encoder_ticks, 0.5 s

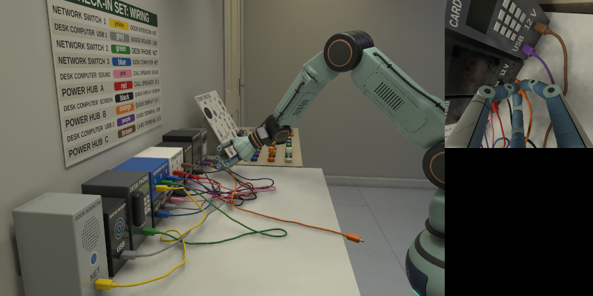R joints 36 31 99 -69 -36 -130, 605 -303 44, 84 0 -54, -54 1 -84, 5, tips 0 -7 144, 11 4 145, -12 4 145. Torso joints 115. Base. Camera 354 903 381, 18 -96 -22, -98 -19 -1
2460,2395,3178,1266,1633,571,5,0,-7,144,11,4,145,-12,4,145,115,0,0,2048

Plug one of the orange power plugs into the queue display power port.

2443,2420,3144,1274,1648,576,0,0,-6,144,-8,-1,134,9,1,133,115,0,0,2048
